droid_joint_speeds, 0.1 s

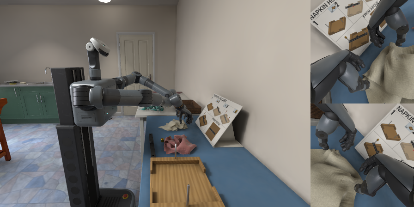R joints 93 -4 -93 50 70 -50 64, 618 264 61, -7 3 -100, 92 39 -5, 40, tips 17 18 123, 26 75 125, 6 75 125, -15 75 121. L joints 71 90 -91 100 91 -30 14, 609 397 60, -5 -3 -100, -97 25 4, 40, tips 17 -18 123, 26 -75 125, 6 -75 124, -15 -76 121. Torso joints 596. Base. Camera 460 -875 502, -6 97 -25, 100 6 0

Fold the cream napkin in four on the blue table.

[0.18, 0.17, -0.01, 0.60, -0.33, -0.41, 0.94, 0.57, 0.000, 0.000, 0.000, 0.000, 0.000, 0.000, 0.000, 0.000, 0.000, 0.000, 0.000, 0.000, 0.00, 0.25, 0.20, 0.09, 0.56, -0.15, -0.92, 0.58, 0.000, 0.000, 0.000, 0.000, 0.000, 0.000, 0.000, 0.000, 0.000, 0.000, 0.000, 0.000, 0.000, 0.000, 0.000, 0.00]
